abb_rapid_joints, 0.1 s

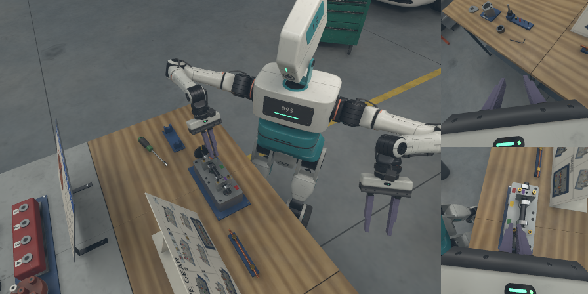R joints 130 76 -108 129 -68 75 -2, 377 -224 139, 24 35 -91, 82 -57 -1, 9. L joints 123 76 -97 118 -102 91 50, 485 399 192, 54 19 -82, 21 -97 -10, 50. Torso joints 313. Base. Camera 1046 186 1025, -59 -33 -73, -44 90 -5
T_ROB_R: MoveAbsJ [130.5,76.5,-108.4,129.0,-68.3,75.5,-2.0], vmax, fine, tool0;
T_ROB_R: g_MoveTo 9.3;
T_ROB_L: MoveAbsJ [123.1,75.6,-97.4,118.1,-101.8,91.0,50.0], vmax, fine, tool0;
T_ROB_L: g_MoveTo 49.9;
Set_torso [312.9];
Set_base [0.0,0.0,0.0];

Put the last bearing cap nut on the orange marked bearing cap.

T_ROB_R: MoveAbsJ [130.4,76.4,-108.5,129.1,-68.4,75.4,-2.0], vmax, fine, tool0;
T_ROB_R: g_MoveTo 26.3;
